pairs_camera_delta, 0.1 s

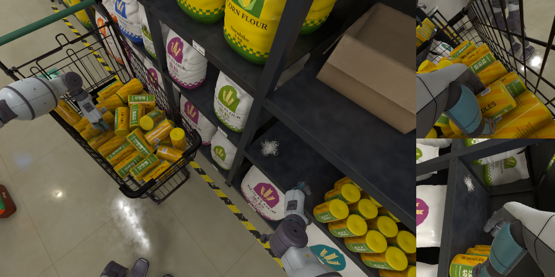R 366 255 808, 70 31 65, 3 -91 41, 81, tips 21 7 153, 30 108 155, 6 108 155. L -562 -76 1122, -7 36 93, -70 -69 21, 54, tips 22 -21 153, 30 -95 154, 6 -96 154. Base. Camera 1675, 2 -46 -89

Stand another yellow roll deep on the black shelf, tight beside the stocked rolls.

R: position x=-54 y=-35 z=-11 rotation rx=+4.0 ry=-2.4 rz=-0.9 grip=-1 thumb thumb_x=+0 thumb_y=+0 thumb_z=+0 index index_x=+0 index_y=+1 index_z=+0 middle middle_x=+0 middle_y=+0 middle_z=+0 | L: position x=+1 y=-6 z=-14 grip=-15 thumb thumb_x=+1 thumb_y=-19 thumb_z=-3 index index_x=+0 index_y=+13 index_z=-2 middle middle_x=+0 middle_y=+6 middle_z=-1 | base forward=+0 left=+0 turn_left=+0.0
